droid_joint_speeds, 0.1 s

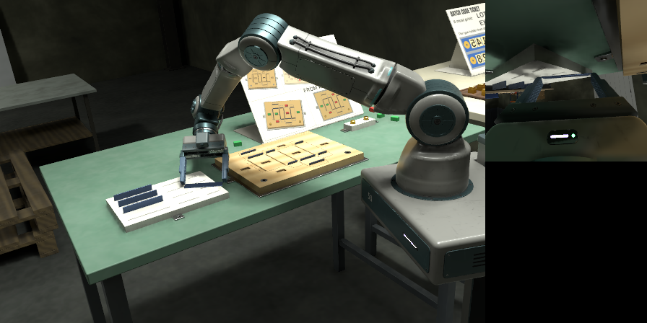R joints 25 61 -31 78 64 98 27, 539 -245 31, 17 80 -58, -98 21 0, 97. Torso joints 518. Base. Camera 554 858 517, -10 -92 -38, -98 15 -10

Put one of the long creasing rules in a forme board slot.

[-0.01, -0.09, -0.01, 0.02, -0.03, 0.04, 0.05, 0.21, 0.000, 0.000, 0.000, 0.00]
